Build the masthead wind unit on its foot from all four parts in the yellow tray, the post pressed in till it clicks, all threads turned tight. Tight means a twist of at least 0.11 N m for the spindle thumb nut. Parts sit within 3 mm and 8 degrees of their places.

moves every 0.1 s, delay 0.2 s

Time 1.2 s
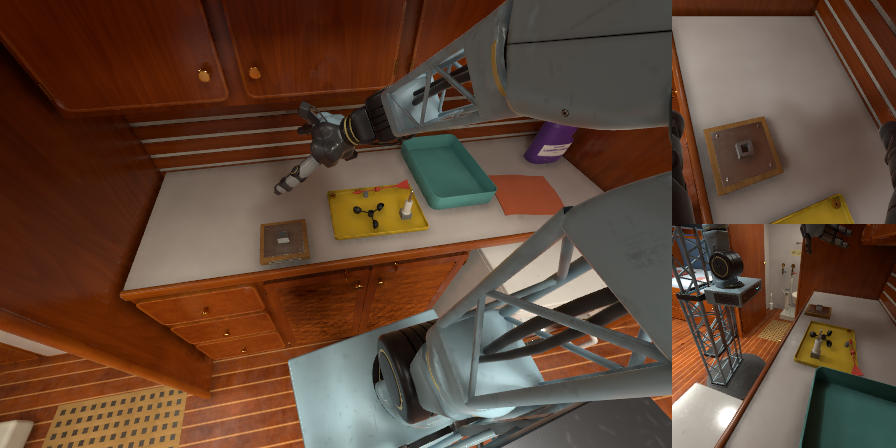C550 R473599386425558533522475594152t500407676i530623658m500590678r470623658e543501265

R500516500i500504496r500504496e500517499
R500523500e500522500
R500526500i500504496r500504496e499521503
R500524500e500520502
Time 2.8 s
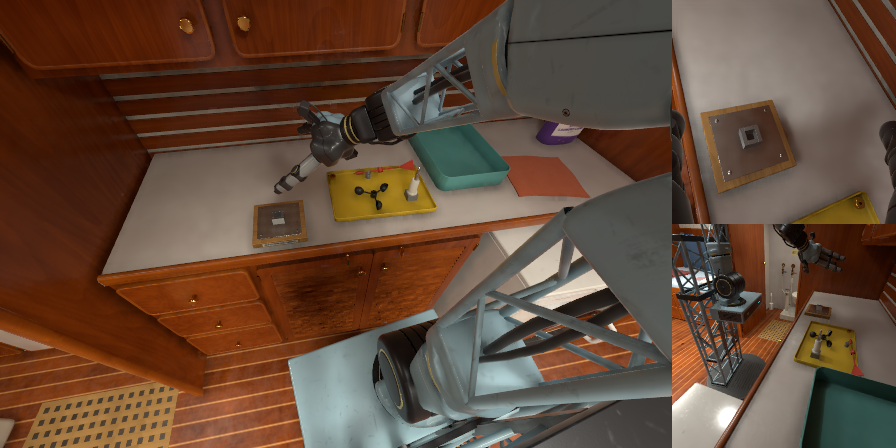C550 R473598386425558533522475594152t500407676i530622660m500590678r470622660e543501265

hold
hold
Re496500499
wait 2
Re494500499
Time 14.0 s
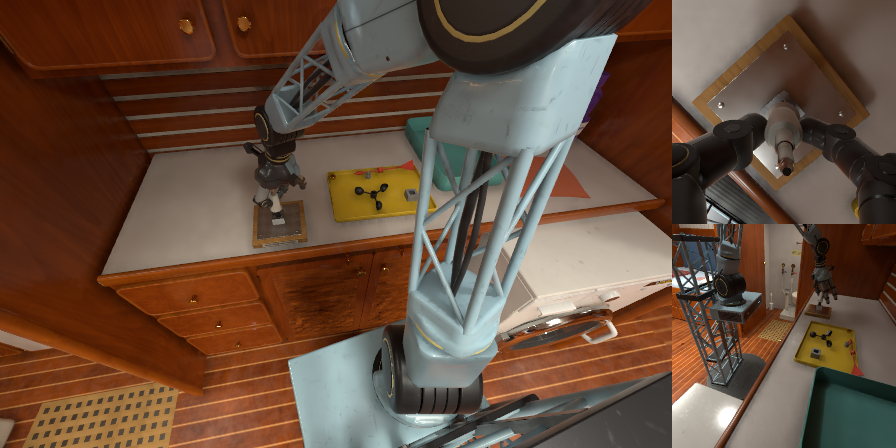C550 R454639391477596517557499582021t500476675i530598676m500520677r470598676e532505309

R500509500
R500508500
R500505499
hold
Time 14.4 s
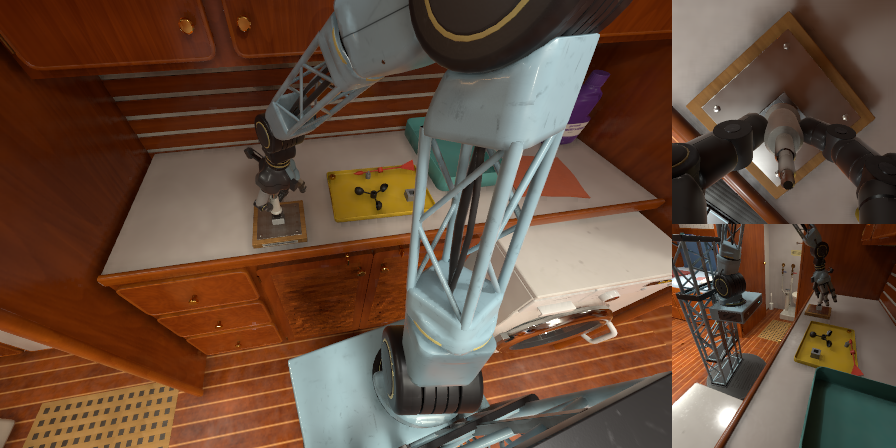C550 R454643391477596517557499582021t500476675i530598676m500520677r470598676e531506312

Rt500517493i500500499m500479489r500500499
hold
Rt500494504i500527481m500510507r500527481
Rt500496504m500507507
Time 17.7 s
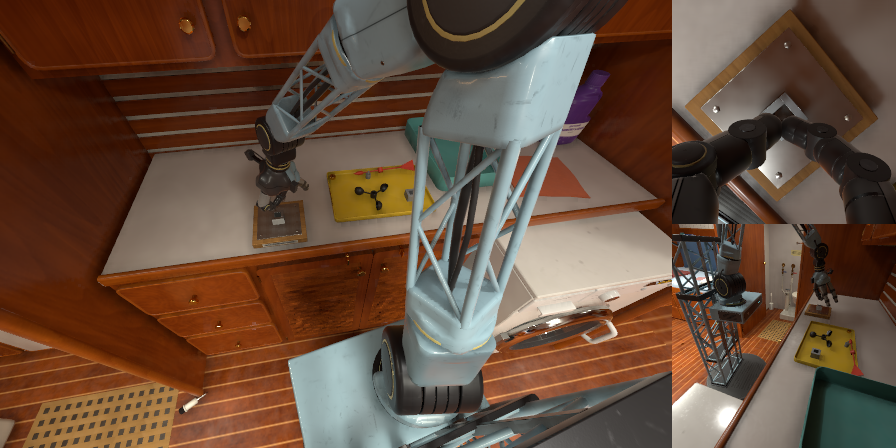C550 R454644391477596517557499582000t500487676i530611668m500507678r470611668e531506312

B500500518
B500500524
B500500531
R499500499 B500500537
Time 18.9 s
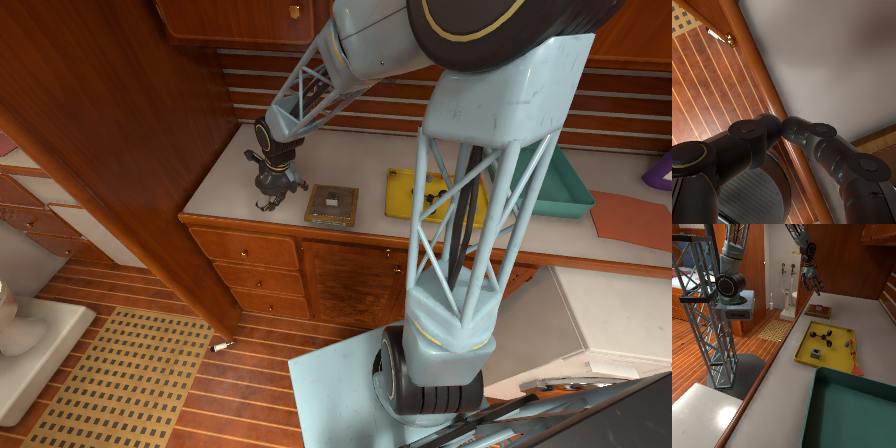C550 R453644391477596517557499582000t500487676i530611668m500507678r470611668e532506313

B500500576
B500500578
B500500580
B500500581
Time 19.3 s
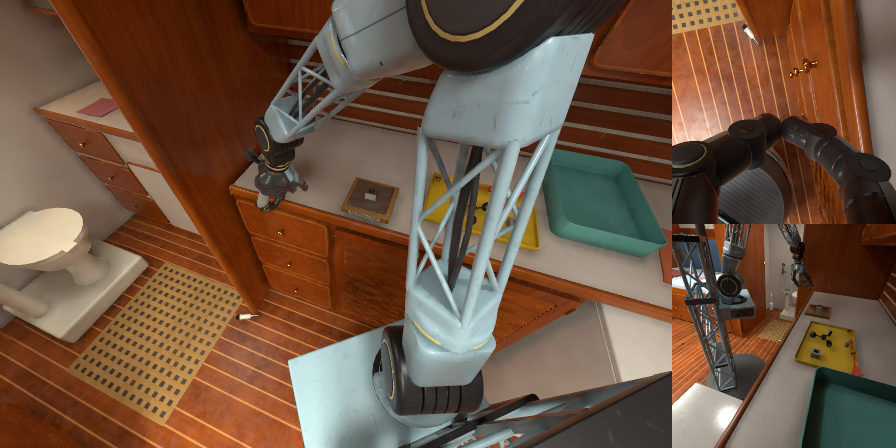C550 R453644390477596517557499582000t500487676i530611668m500507678r470611668e533506313

B500500581
B500500580
B500500579
B500500578
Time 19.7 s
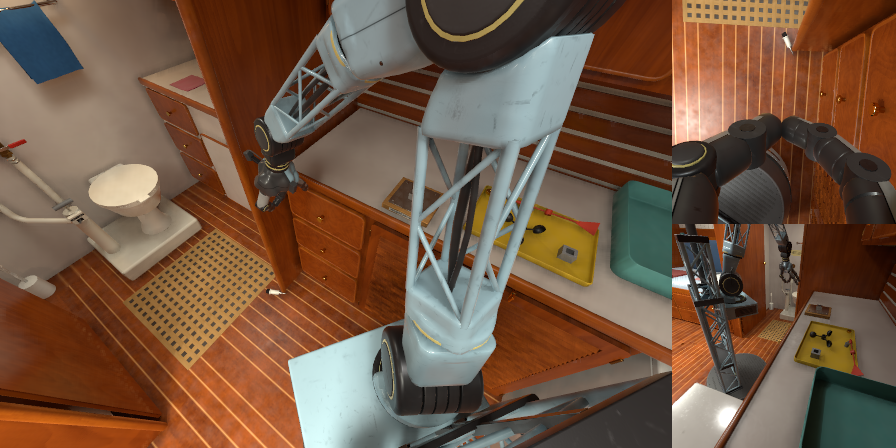C550 R453644390477596517557499582000t500487676i530611668m500507678r470611668e531506312

B500500576
B500500573
B500500570
B500500566
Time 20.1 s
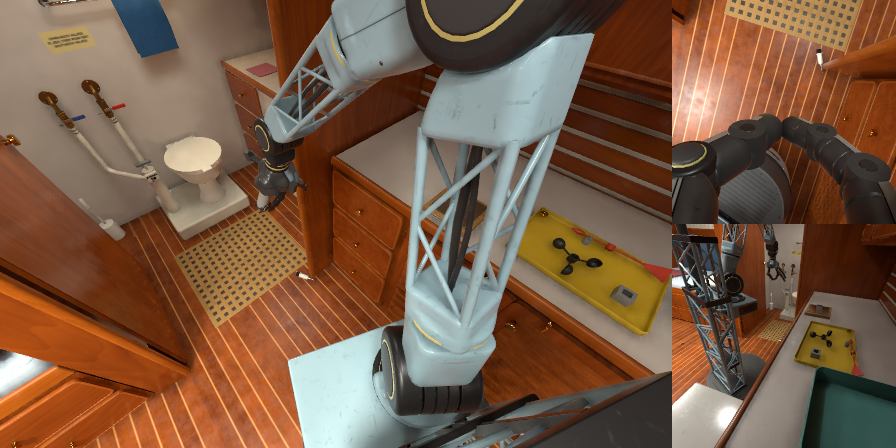C550 R453644390477596517557499582000t500487676i530611668m500507678r470611668e531506312

B500500562
B500500557
R501500501 B500500552
B500500547
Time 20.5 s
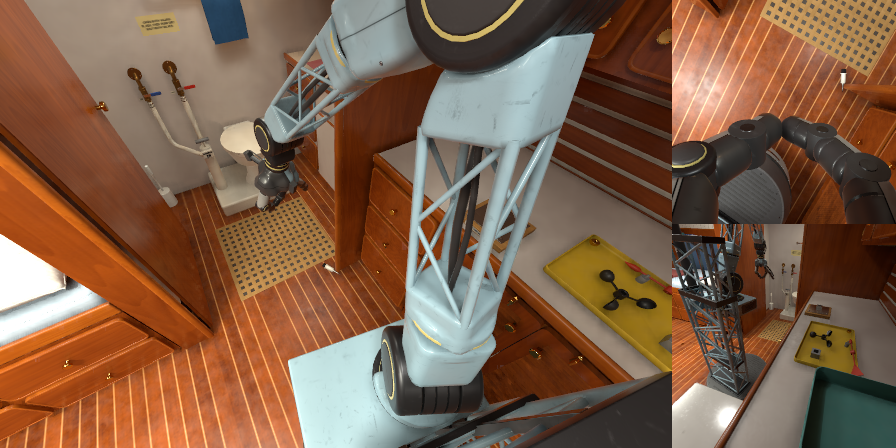C550 R453644390477596517557499582000t500487676i530611668m500507678r470611668e531506312

B500500542
B500500536
B500500529
R501499500 B500500522
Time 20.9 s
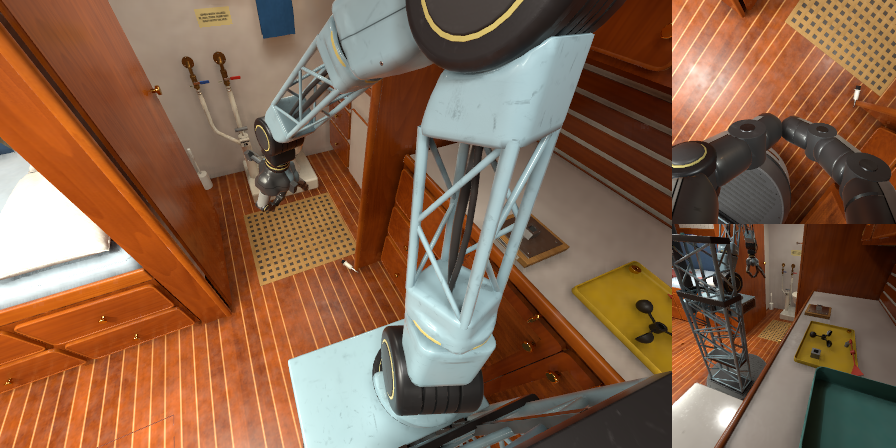C550 R453644391477596517557499582000t500487676i530611668m500507678r470611668e532506313

B500500516
R501500501t500501499 B500500509
hold
hold
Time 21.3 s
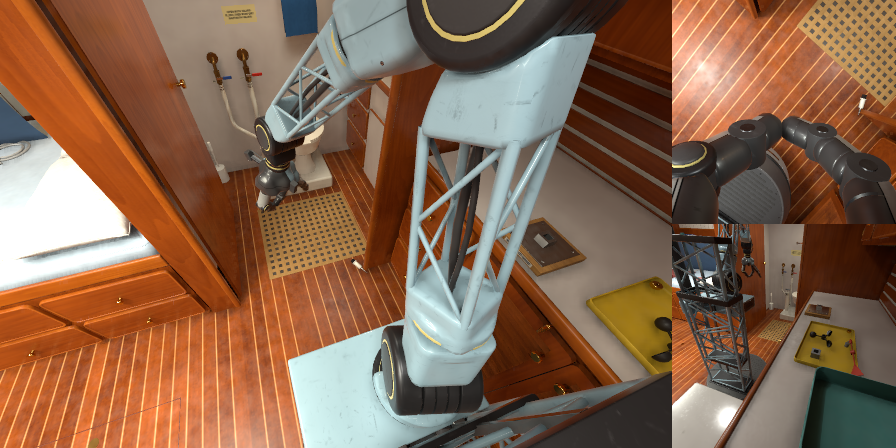C550 R453644391477596517557499582000t500487676i530611668m500507678r470611668e531506312

Rt500502499
hold
hold
B502500500
B510500500
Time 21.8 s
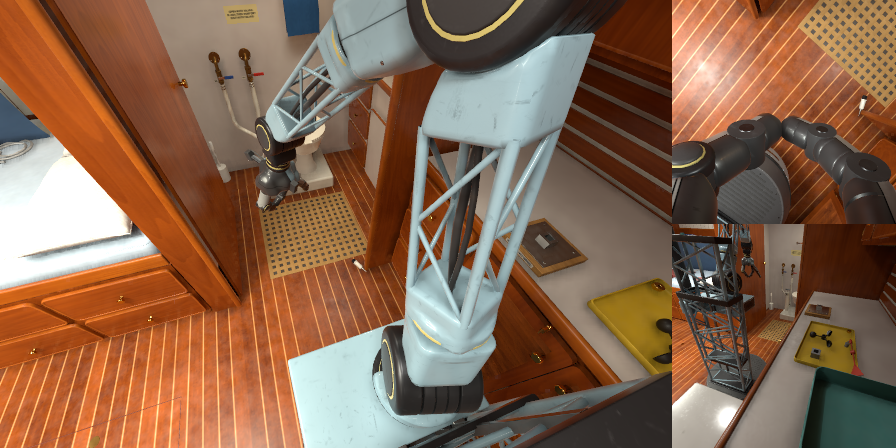C550 R453644391477596517557499582000t500486675i530611668m500507678r470611668e531506312

B523500500
B537500500
B548500500
B555500500
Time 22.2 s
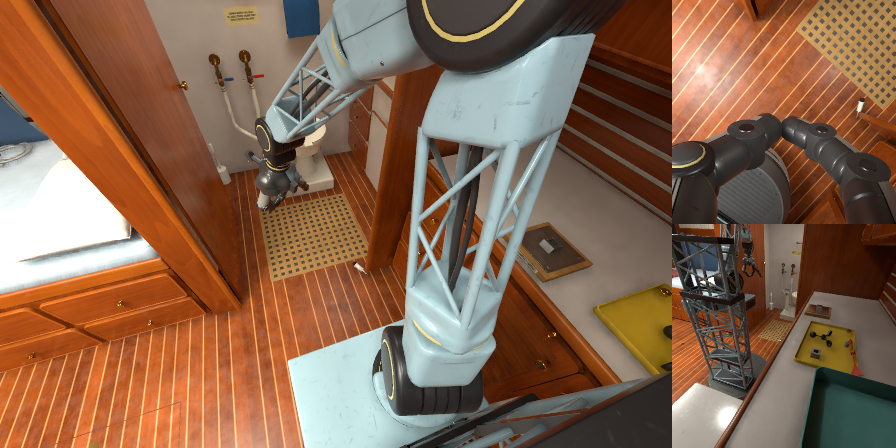C550 R453644391476596517557499582000t500486675i530611668m500507678r470611668e531506313

B560500500
B562500500
B559500500
B553500500
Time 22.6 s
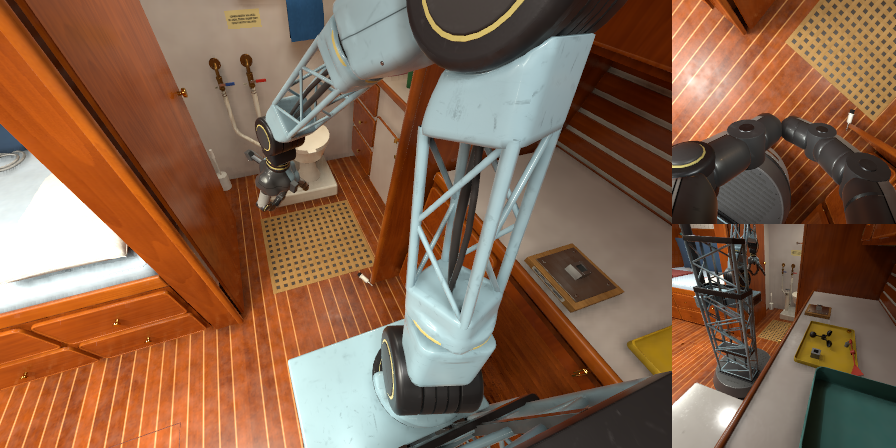C550 R453644391477596517557499582000t500486675i530611668m500507678r470611668e531506312

B545500500
B534500500
B520500500
hold
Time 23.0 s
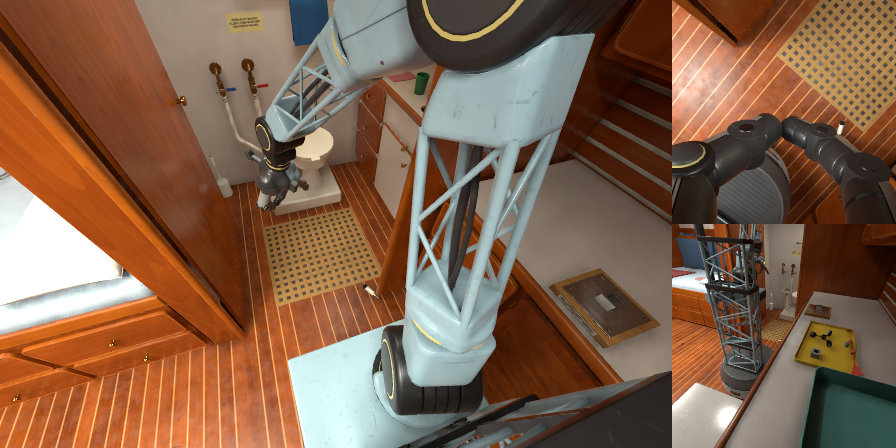C550 R454644391477596517557499582000t500486675i530611668m500507678r470611668e532506310

hold
hold
Rt500503499
hold
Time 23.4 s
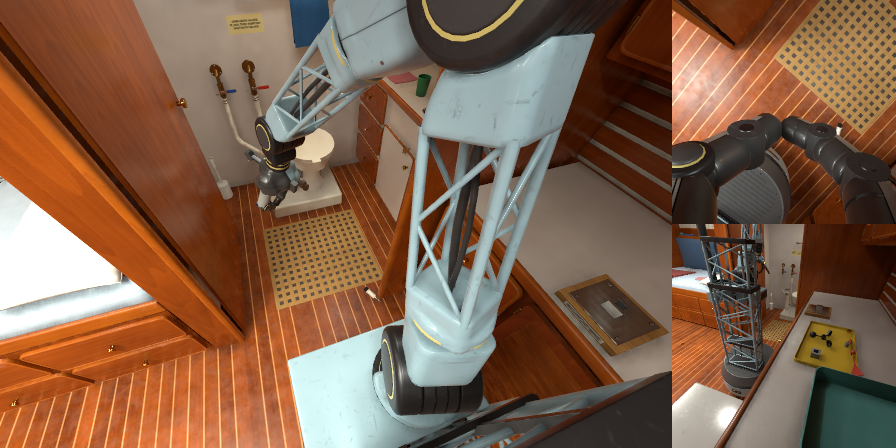C550 R453644391477596517557499582000t500486675i530611668m500507678r470611668e531506312

hold
hold
R500503500
R500506500e500506500
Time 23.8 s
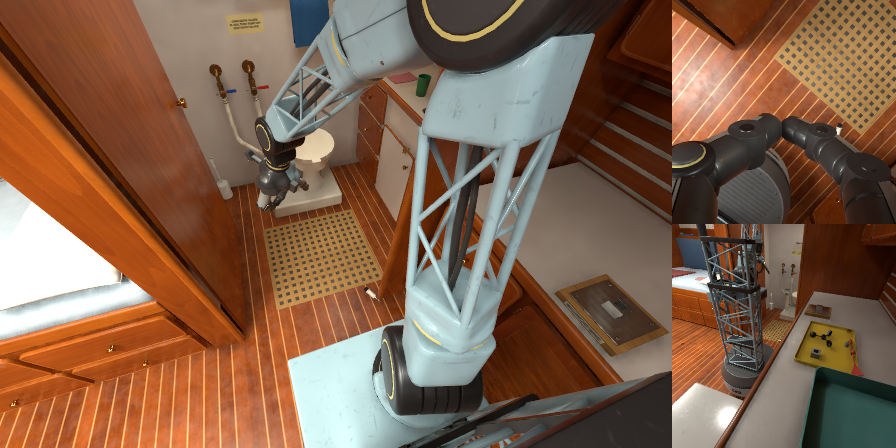C550 R453644391477596517557499582000t500487675i530611668m500507678r470611668e531506312

R500510500e500511499
R500513500e500515498
R500516500t500502499e500517499
R500519500e500520500
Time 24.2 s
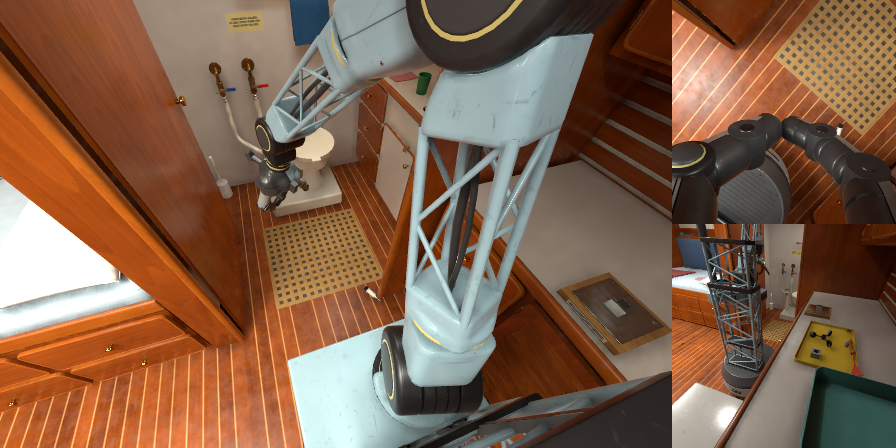C550 R453644391477596517557499582000t500487675i530611668m500507678r470611668e531506313

R500522500e500521502
R500526500e499522504
R500525500e499522503
R500522500e500521501
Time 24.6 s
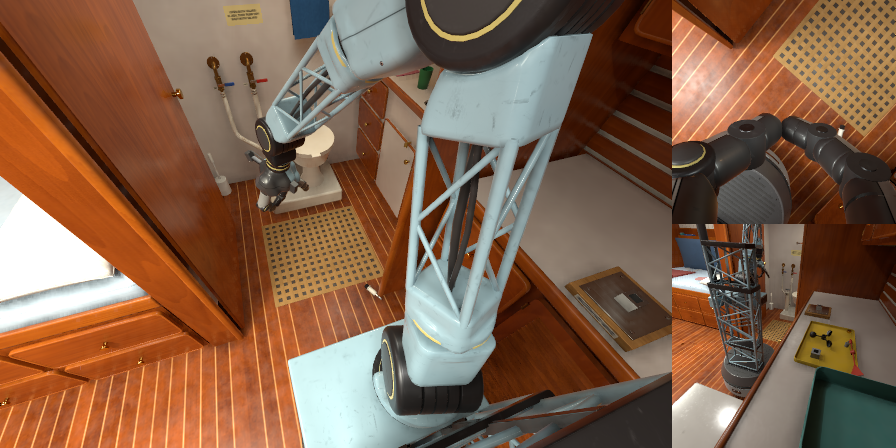C550 R453645391477596517557499582000t500487675i530611668m500507678r470611668e531505313

R501520500e500520500
R500520500e500520500
R500521500e500521500
R500521500e500521500
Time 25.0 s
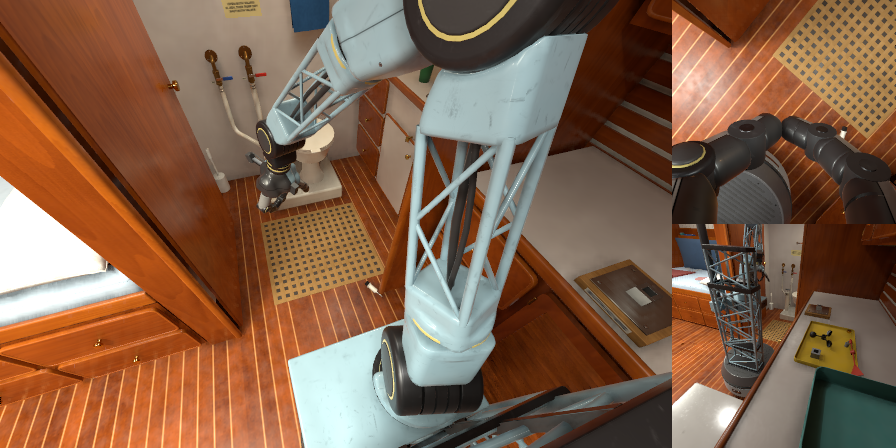C550 R453646391477596517557499582000t500487675i530611668m500507678r470611668e531507314

R500520500e500521499
R500520500e500521499
R500520500e500521499
R500521500e500521500
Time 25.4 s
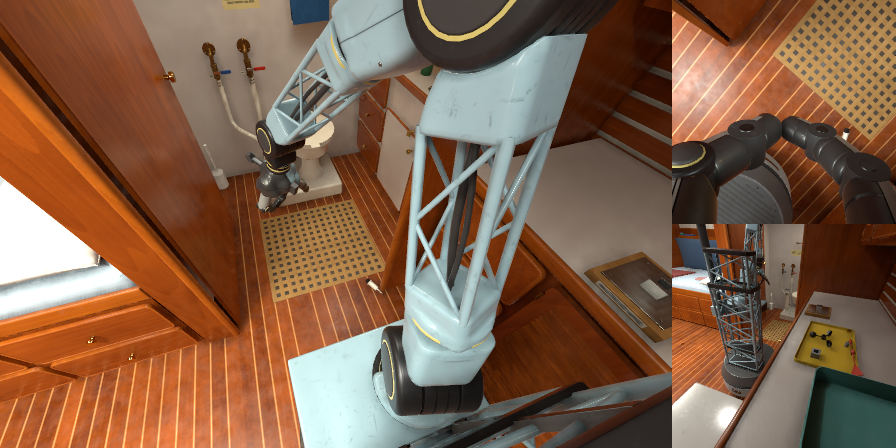C550 R453645391477596517557499582000t500487675i530611668m500507678r470611668e531505314

R500520500e500521500
R501520500e501521499
R501521500e500521500
R500521500e500521500
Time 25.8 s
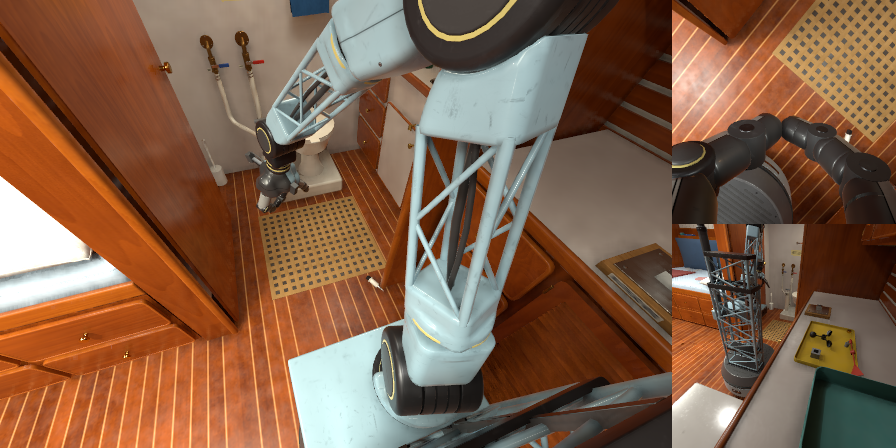C550 R454645391477596517557499582000t500487675i530611668m500507678r470611668e531506313

R499522500e500521501
R500521500e500521500
R500520499e500521499
R500521499e500521499
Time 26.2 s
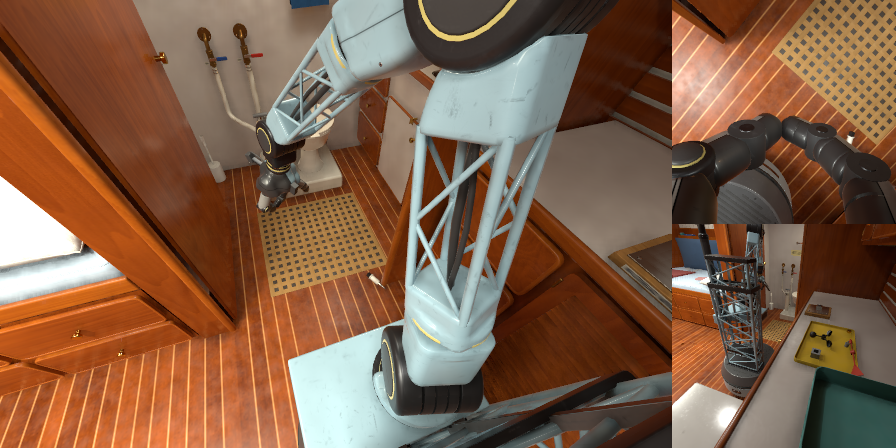C550 R453646391477596517557499582000t500487675i530611668m500507678r470611668e531505314

R500521500e500521500
R500521500e500521500
R501521500e500521500
R500520500e500521499
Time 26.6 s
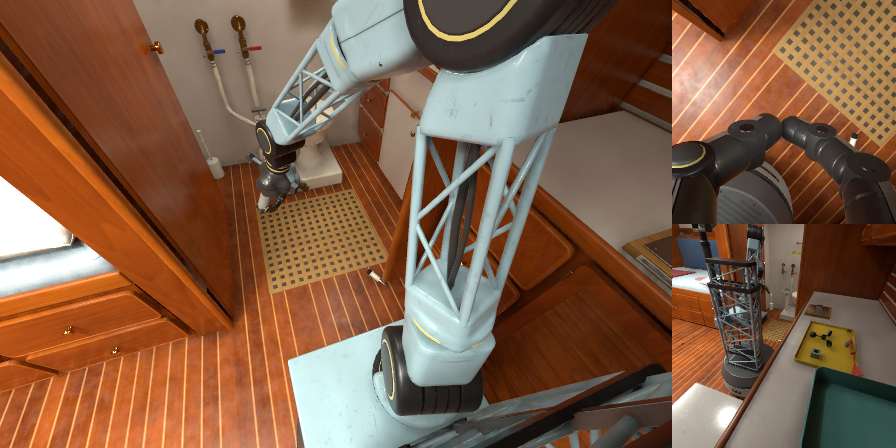C550 R453645391477596517557499582000t500487675i530611668m500507678r470611668e531506314

R500521500e500521500
R500521500e500521501
R500521500e500521500
R500520500e500521500
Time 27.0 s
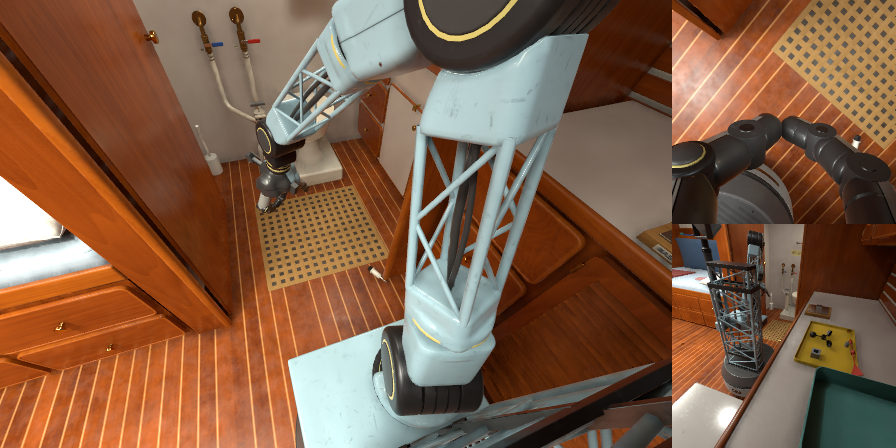C550 R453646391477596517557499582000t500487675i530611668m500507678r470611668e531506314

R500520500e500521500
R500520500e500521500
R500521500e500521500
R500521500e500521500
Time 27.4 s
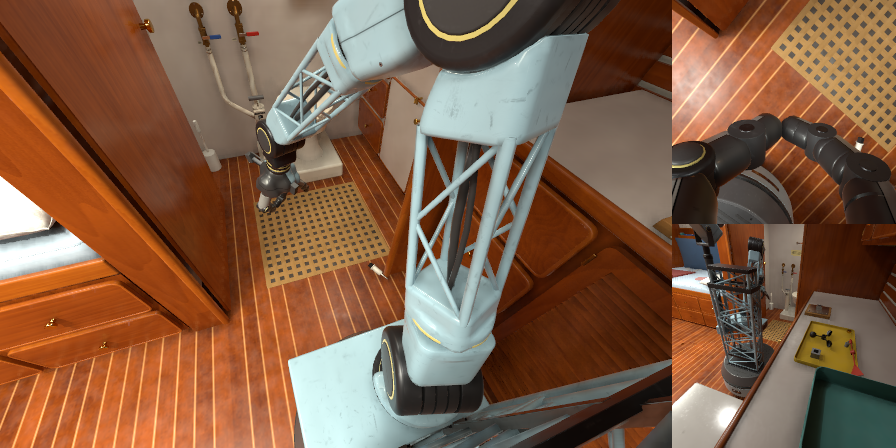C550 R453645391477596517557499582000t500487675i530611668m500507678r470611668e531506314

R500520500e500521499
R500518500e500520497
R500515500e501519496
R500511500e501515497
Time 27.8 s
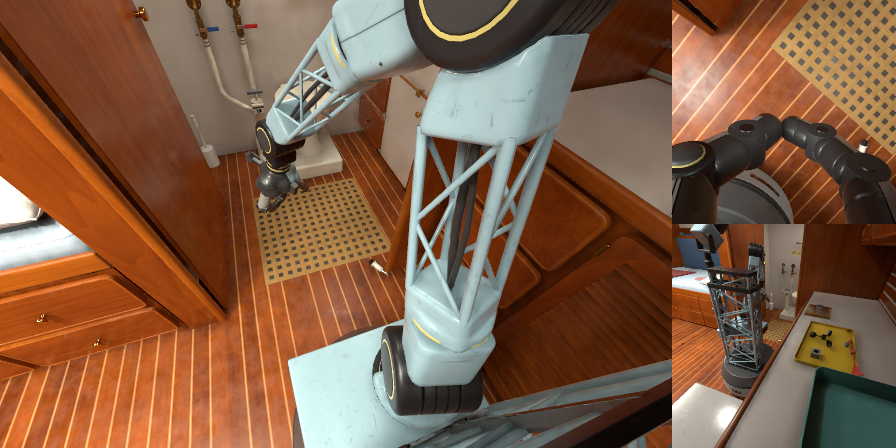C550 R453645391477596517557499582000t500487675i530611668m500507678r470611668e531506313

R500507500e500509499
hold
hold
R501501500
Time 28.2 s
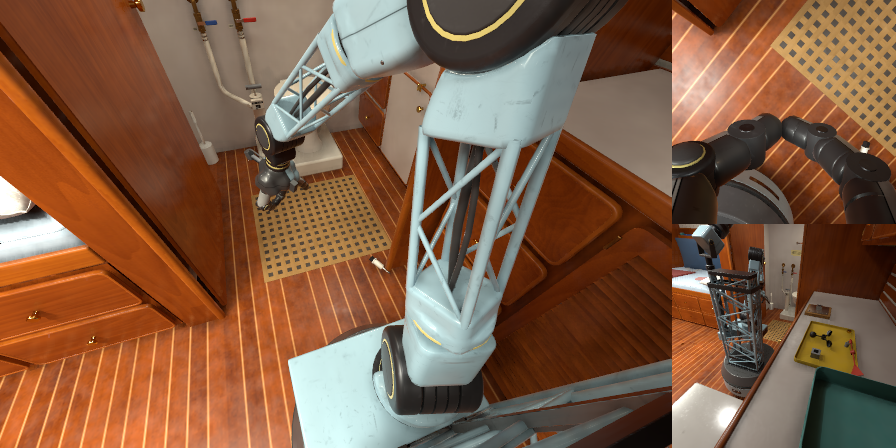C550 R453643391477596517557499582000t500487675i530611668m500507678r470611668e531506312

hold
R500501501
R500501502500499500500
R501502503500498500500
R501503504500497499500
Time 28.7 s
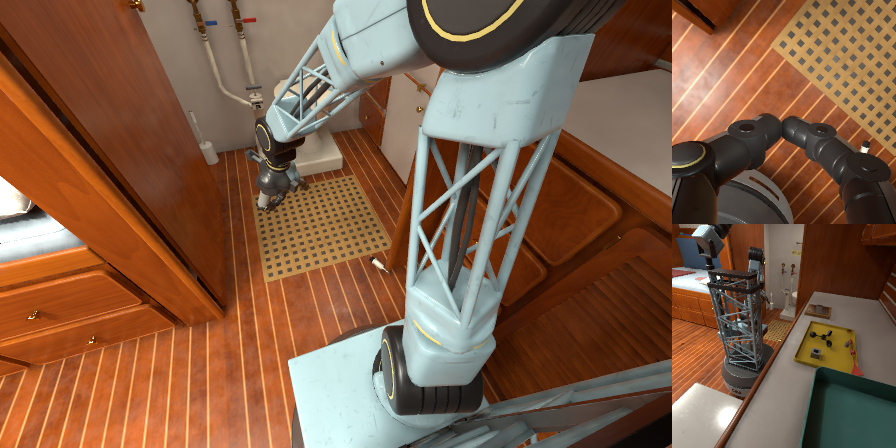C550 R453644391477596517557499582000t500487675i530611668m500507678r470611668e531506313

R501504506500496499500
R502505507500496499500
R503505508500495499500e498503508
R502506509500494499500e497504509
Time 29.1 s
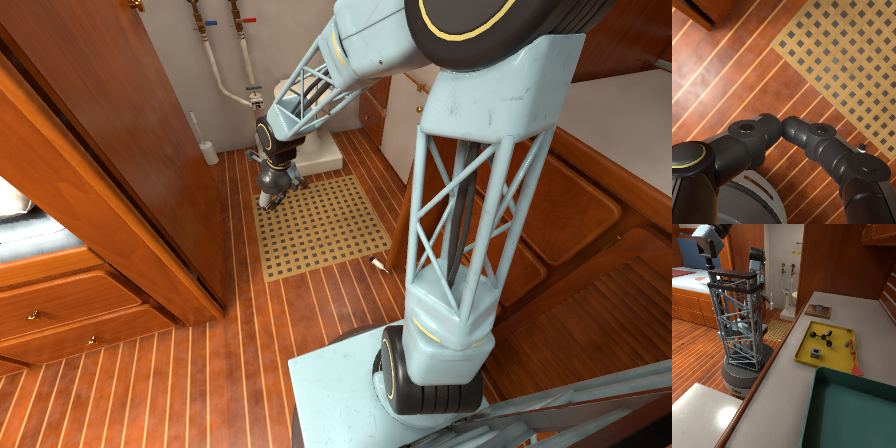C550 R454645393477596516552499585000t500487675i530611668m500507678r470611668e532507316

R502507510500494499500e498505512
R503509511500493499500e499505514
R504509512500492499500e499506516
R504511513500492498500e498507517
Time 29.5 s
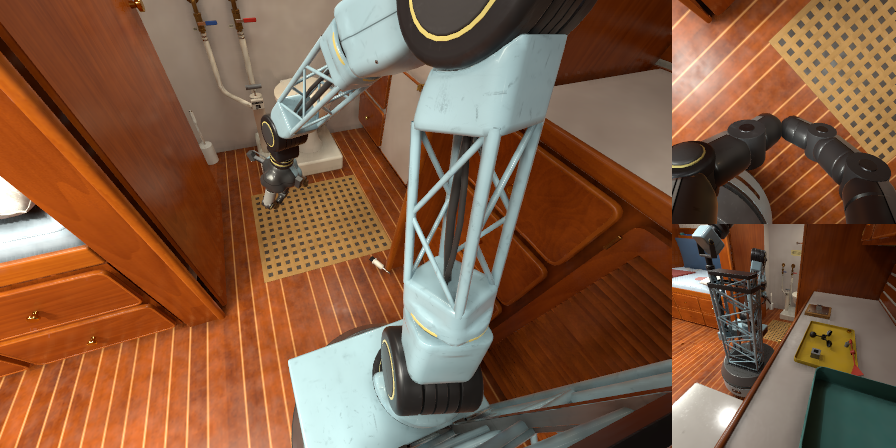C550 R455648397477596514545498589000t500487675i530611668m500507678r470611668e531509321

R505512514500491498500e498508518
R505513514500490498500e498509519
R506514516500489498500e498509519
R506516516500489498500e497510520
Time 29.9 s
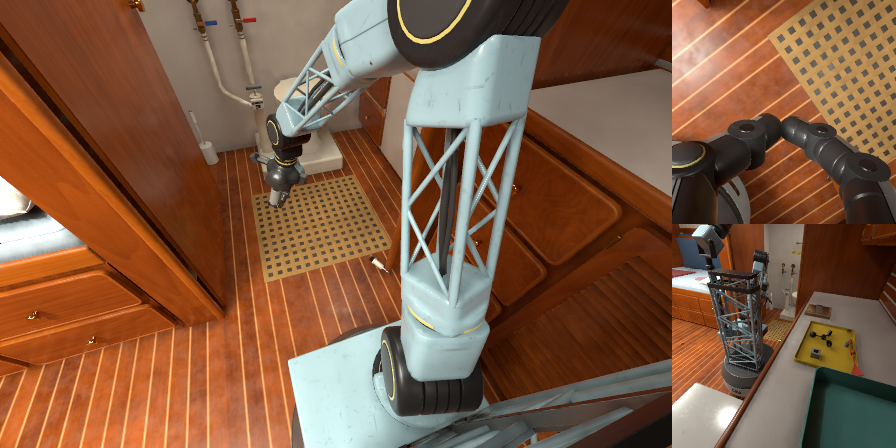C550 R457653403478597510532497595000t500487675i530611668m500507678r470611668e530513329

R507517517500488498500e497511521
R508518517500488498500e497512521
R509520517500487498500e496513522
R510522517500486498500e496514522
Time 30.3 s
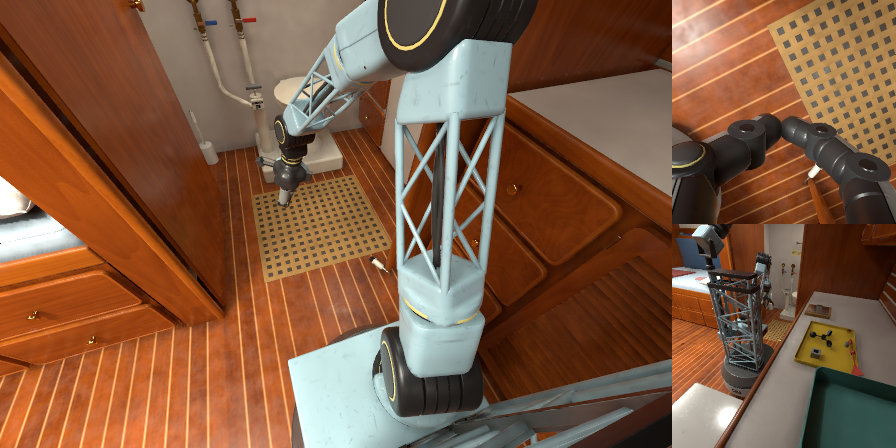C550 R459660410479598506515497599000t500487675i530611668m500507678r470611668e529518339

R511523518500486498500e495515523
R511524517500486498500e495516523
R512526517500485498500e494517523
R513528517500484498500e494519523
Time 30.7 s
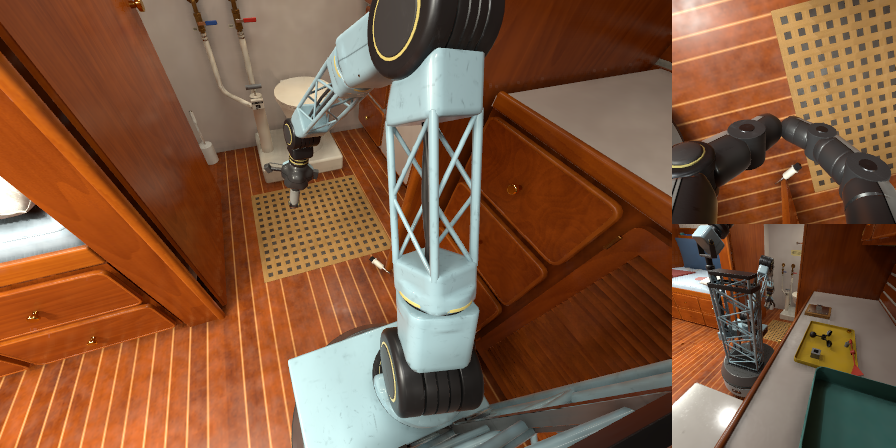C550 R464669418481598501494498600000t500487675i530611668m500507678r470611668e527524349

R514528517500484498500e494520523
R515529516500484498500e494520523
R516531515499483498500e493521523
R517532514499483498500e492523523
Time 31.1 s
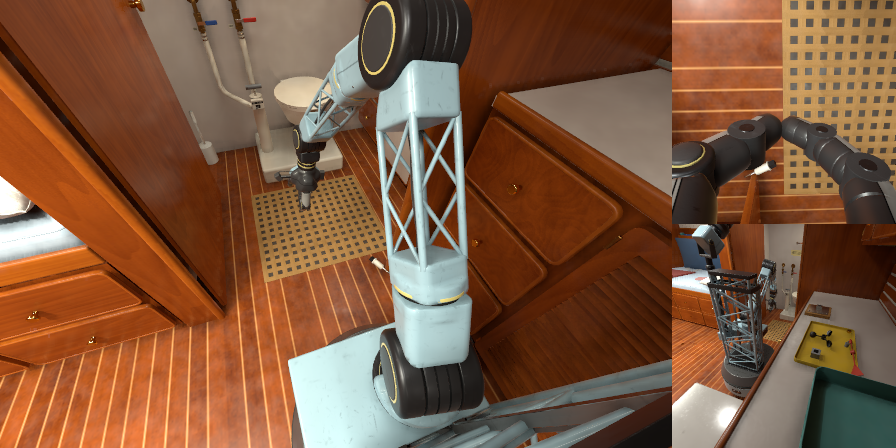C550 R470681425484599496470499595000t500487675i530611668m500507678r470611668e524533359

R517532514499483498500e492523521
R518532513499482498500e492524521
R519534512499482498500e492525520
R519534511499482498500e491525519
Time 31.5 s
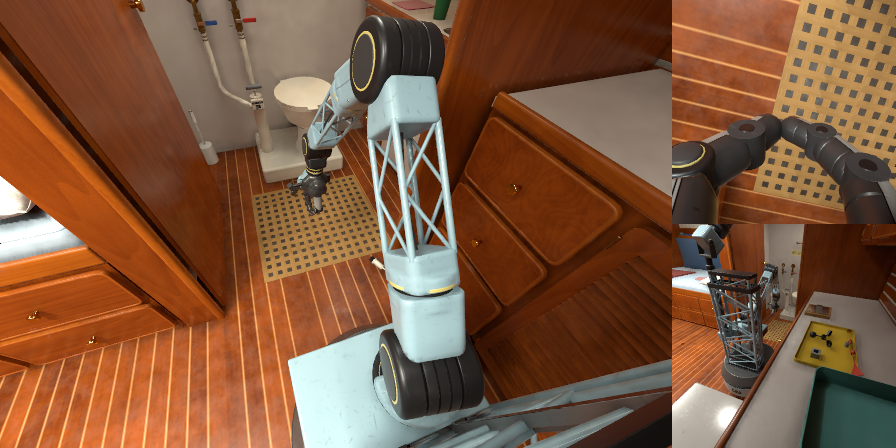C550 R476693430488599491449501586000t500487675i530611668m500507678r470611668e522541367

R519534509498482498500e491526518
R520533509498482498500e491526518
R521534509498481499500e491527517
R521533507498481499500e491527516
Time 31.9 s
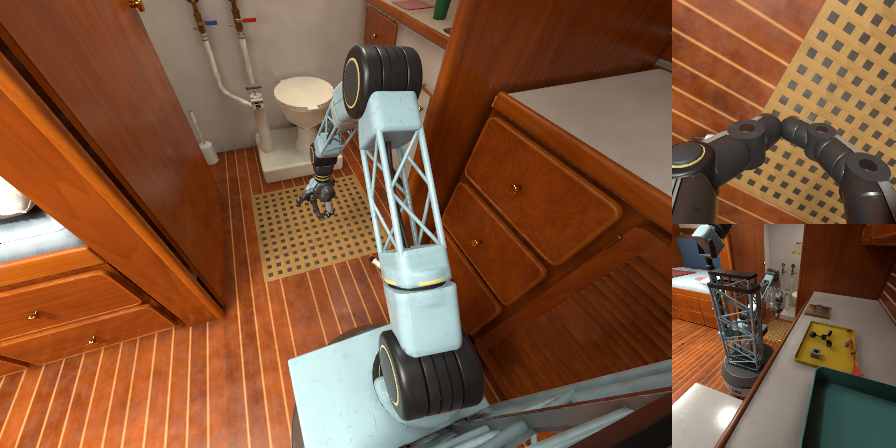C550 R485710435494599485425506566000t500487675i530611668m500507678r470611668e518555378

R521534505498482499500e491527514
R521532505498482499500e490527513
R522532504497481499500e491528513
R522531504497481499500e491528512
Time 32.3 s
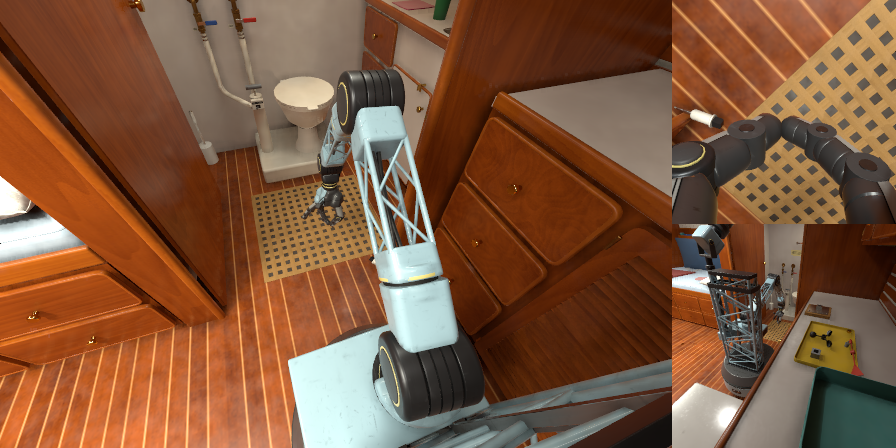C550 R493722438499598480411508545000t500487675i530611668m500507678r470611668e516564383

R522530503497482499500e491528511
R520529501496483499500e491527510
R520527501496483499500e491527509
R520527501496483499500e491527508
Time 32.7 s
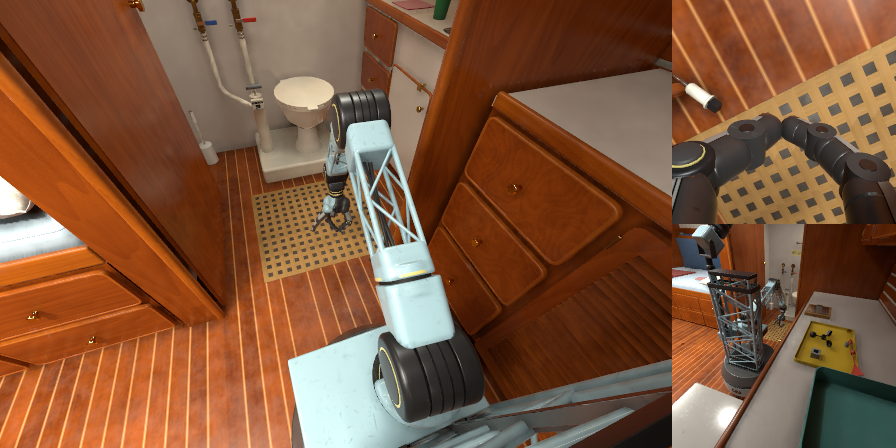C550 R503736439506597476402510518000t500487675i530611668m500507678r470611668e512576388

R520525500496483500500e492525507
R519524500496484500500e493524506
R518523500496485500500e493524505
R517522499496485500500e492523504
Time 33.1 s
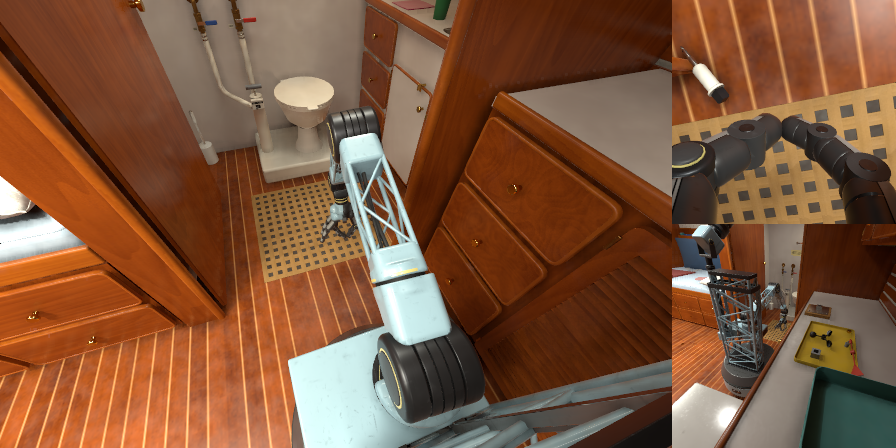C550 R513749440514595471401511488000t500487675i530611668m500507678r470611668e509591393

R517519499496486500500e493522504
R516518499496487500500e494520503
R515517499496487500500e494520503
R513516498496488500500e494519502
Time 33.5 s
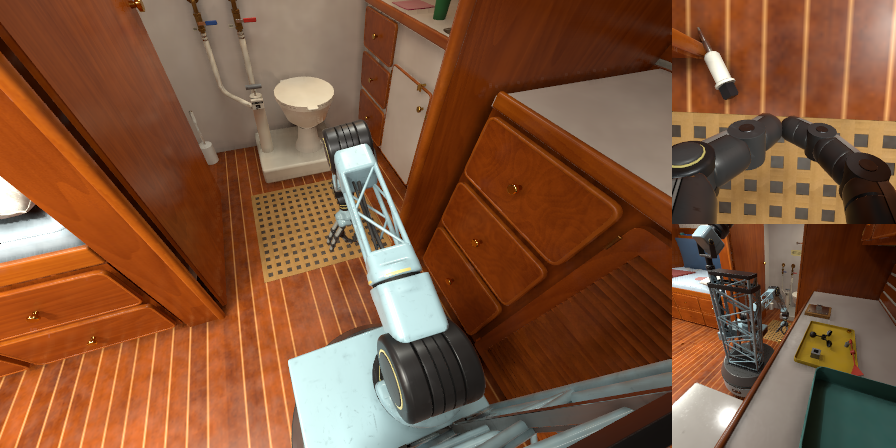C550 R521758439520593468406509467000t500487675i530611668m500507678r470611668e506601395

R513515498496489500500e496518502
R512514499496490500500e497516501
R511512499497491500500e495515501
R510511499497491500500e495513500
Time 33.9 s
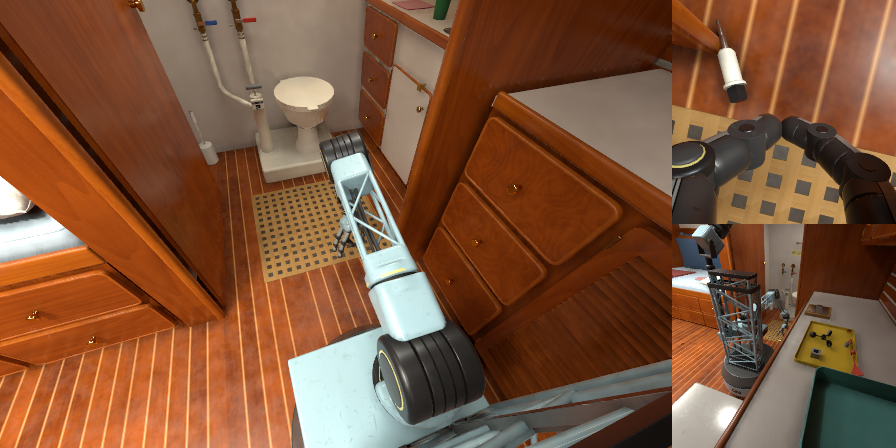C550 R526764439524591467412506452000t500487675i530611668m500507678r470611668e505607395

R508509499497492500500e497511500
R507509498497493500500e498510500
R507506499498494500500e497508500
R506505499498496500500e498507500
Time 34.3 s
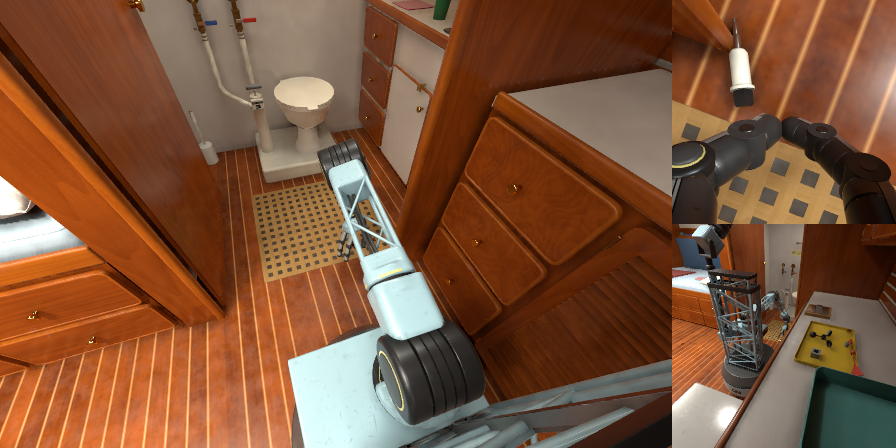C550 R530769438528589465420502441000t500487675i530611668m500507678r470611668e504613396

R504504500499497500500e497506500
R503504500499497500500
hold
R501501499
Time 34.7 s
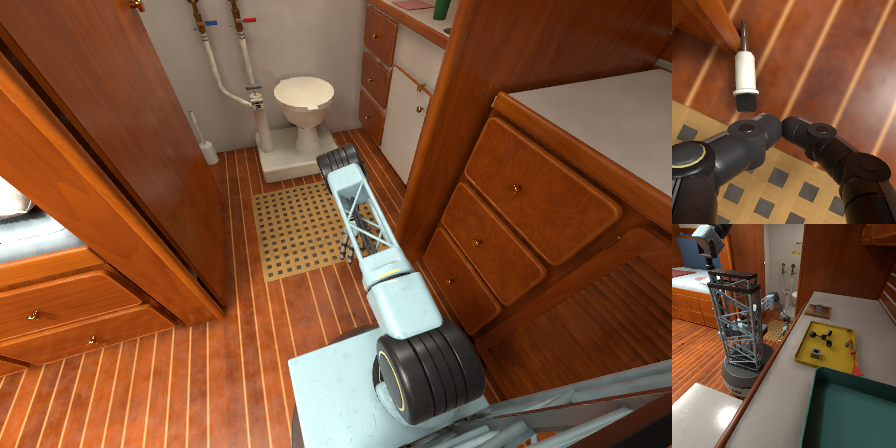C550 R533772438531588465424500435000t500487675i530611668m500507678r470611668e503617396

hold
hold
hold
R506506501500499500500t500499499i500501499m500501499r500501499
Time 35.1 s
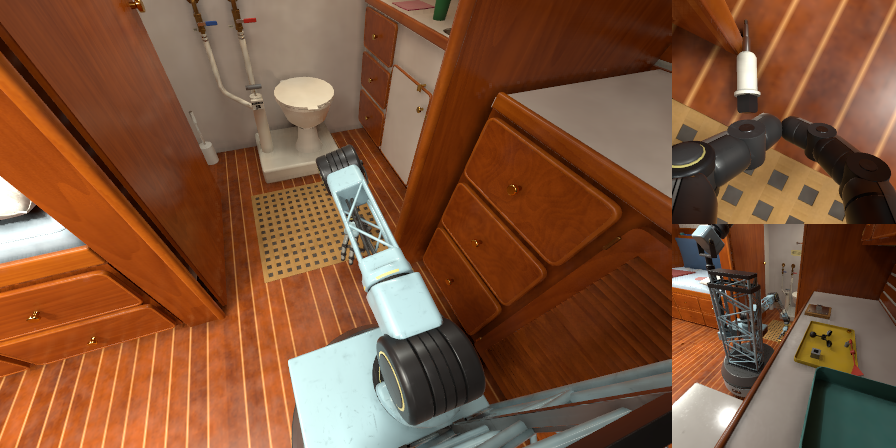C550 R533772438531588465425500434000t500487675i530611668m500507678r470611668e503617396

R512514502t500490501i500507495m500512501r500507495
R519521502500499500500t500479501i500512491m500524501r500512491
R522524504t500478501i500512491m500526501r500512491
R522526503501499501500t500484500i500508493r500508493
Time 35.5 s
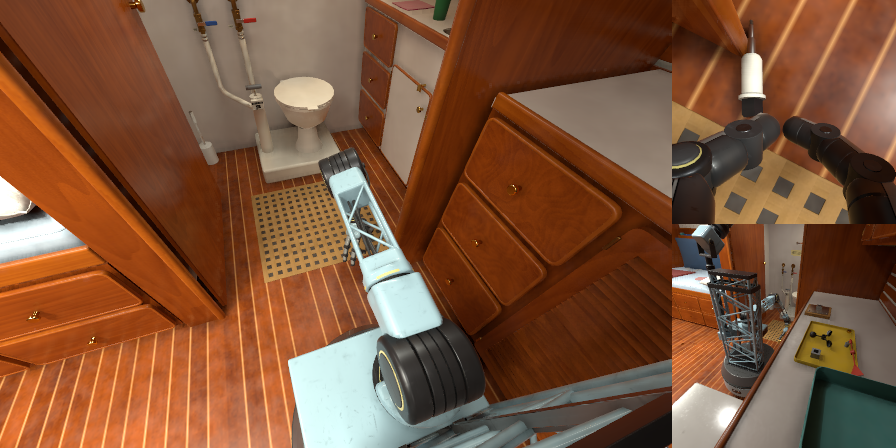C550 R538778439532588465426500433015t500479676i530617663m500517678r470617663e506622397

R521525502501498501500r500504497
R517521500
R513518498t500499500
R509516497m500500499
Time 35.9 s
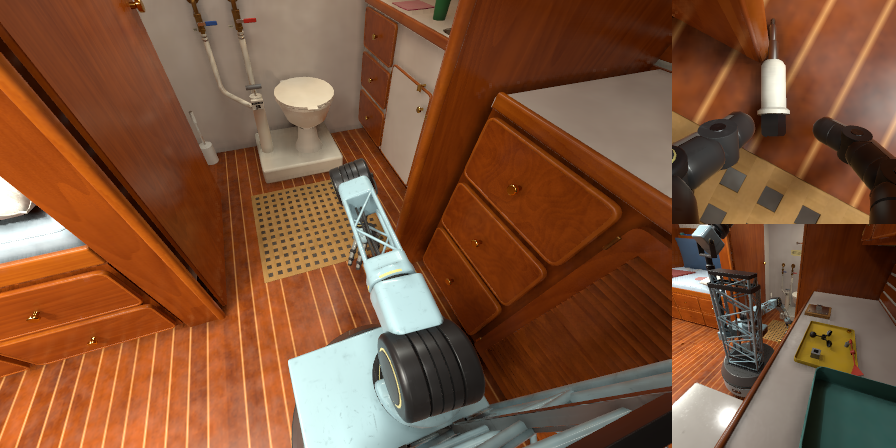C550 R546787440531588466427499432048t500464676i530624657m500535679r470625657e512630398

R507516496t500501500m500499500
R506516495m500499500e499512498
R505515495m500499500
R505513494
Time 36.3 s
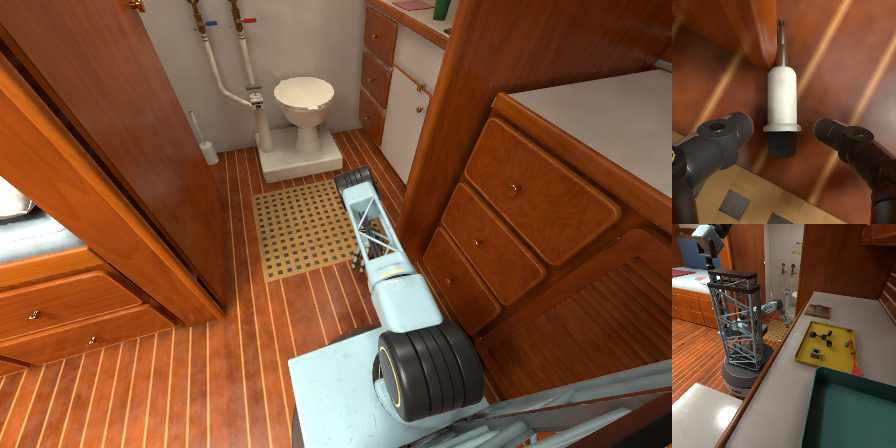C550 R550795438531589466427500432048t500463676i530624657m500534678r470625657e515638398

R505512495
R502507498
R501502499
hold
